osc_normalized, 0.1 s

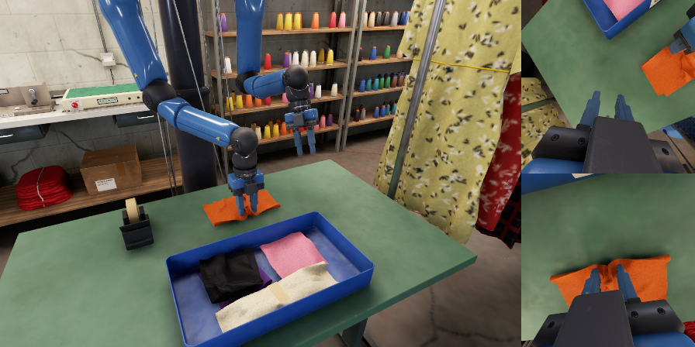R 444 25 25, 1 0 -100, 0 -100 0, 32. L 422 239 169, 37 0 -93, -65 -71 -26, 30. Base. Camera 1112 -232 548, -79 36 -49, 42 91 -1

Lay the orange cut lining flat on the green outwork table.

[0.005, -0.001, -0.013, 0.000, 0.000, 0.000, 0.33, 0.000, 0.000, 0.000, 0.000, 0.000, 0.000, 0.36, 0.000, 0.000, 0.000]
